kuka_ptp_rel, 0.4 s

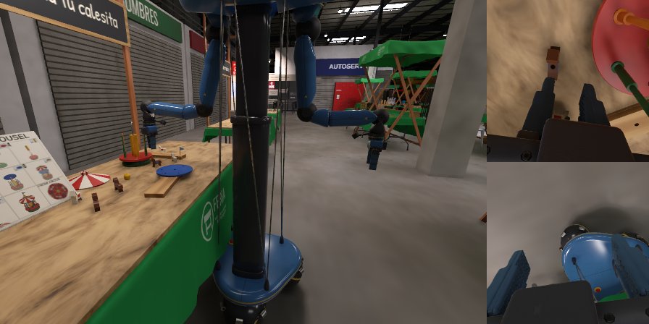R joints 96 -1 95 0 -94 4, 42 -562 856, 0 0 -100, -98 18 0, 94. L joints 96 7 91 0 -97 46, 37 611 881, 1 0 -100, 62 79 0, 30. Torso joints 793. Base. Camera -1096 -176 1168, 94 20 -28, 21 -98 1

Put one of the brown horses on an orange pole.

R: PTP_REL {A1 -0.01, A2 0.05, A3 -0.10, A4 0.00, A5 0.02, A6 0.01}
L: PTP_REL {A1 3.10, A2 -0.83, A3 -4.66, A4 -0.08, A5 5.29, A6 1.11}
